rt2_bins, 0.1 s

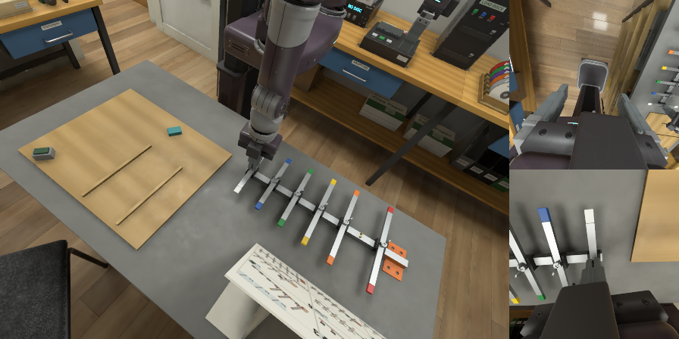R 178 -427 60, 1 0 -100, -99 -16 -1, 2. L 349 25 321, 0 0 -100, 0 -100 0, 94. Base. Camera 323 -799 593, -20 54 -81, 82 55 16

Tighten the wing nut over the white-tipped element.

0 128 128 128 128 128 128 254 128 128 128 128 128 128 0 128 128 128
